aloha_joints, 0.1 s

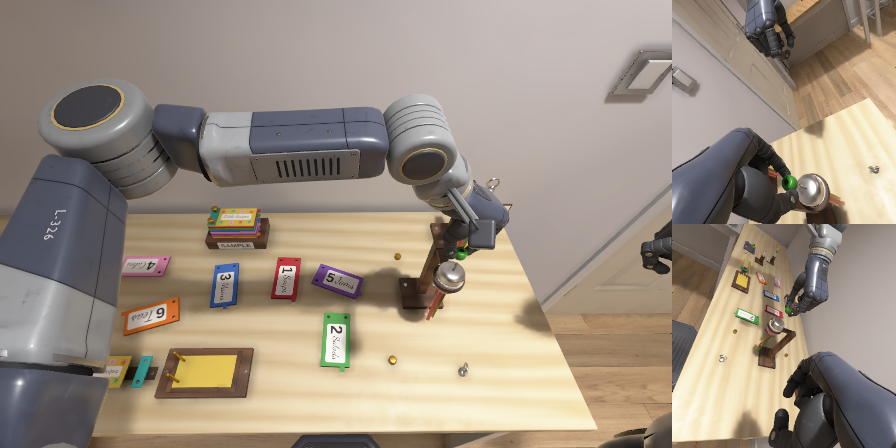R joints 96 81 -62 85 116 -106 -66, 328 -450 295, 0 0 -100, 42 91 0, 6, tips 18 32 106, 18 62 108, 7 43 74, -10 40 66, -21 39 60. L joints -2 100 -90 85 92 -55 14, 390 -196 268, 0 1 -100, -26 97 1, 6, tips 15 -32 124, 15 -61 125, 7 -45 62, -10 -42 56, -22 -41 51. Torso joints 560. Base. Head 0 49. Camera 111 -4 658, 65 0 -76, 0 -100 0
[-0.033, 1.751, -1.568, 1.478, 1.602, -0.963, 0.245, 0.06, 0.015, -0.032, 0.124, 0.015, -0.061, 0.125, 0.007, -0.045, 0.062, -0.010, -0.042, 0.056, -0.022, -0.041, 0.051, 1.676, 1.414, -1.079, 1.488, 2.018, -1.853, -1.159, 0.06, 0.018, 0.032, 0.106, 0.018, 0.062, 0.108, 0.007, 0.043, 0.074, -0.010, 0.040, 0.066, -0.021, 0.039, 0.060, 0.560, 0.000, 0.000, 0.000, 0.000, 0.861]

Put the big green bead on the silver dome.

[-0.045, 1.736, -1.581, 1.472, 1.581, -0.946, 0.255, 0.00, 0.016, -0.040, 0.122, 0.016, -0.053, 0.123, 0.007, -0.045, 0.062, -0.011, -0.042, 0.057, -0.021, -0.041, 0.052, 1.676, 1.415, -1.078, 1.490, 2.020, -1.853, -1.157, 0.06, 0.018, 0.032, 0.106, 0.018, 0.062, 0.108, 0.007, 0.043, 0.074, -0.010, 0.040, 0.066, -0.021, 0.039, 0.060, 0.560, 0.000, 0.000, 0.000, 0.001, 0.862]
